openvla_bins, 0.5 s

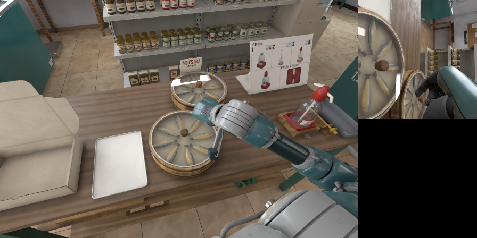R 106 -2 621, 34 13 93, -85 -39 36, 27, tips 15 18 124, 15 75 125, 6 44 74, -10 40 66, -21 39 60. Base. Camera 1497, 0 -65 -76

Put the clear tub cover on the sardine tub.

130 128 130 128 128 128 71 128 128 128 128 128 128 128 128 128 128 128 128 128 128 128 128 128 128
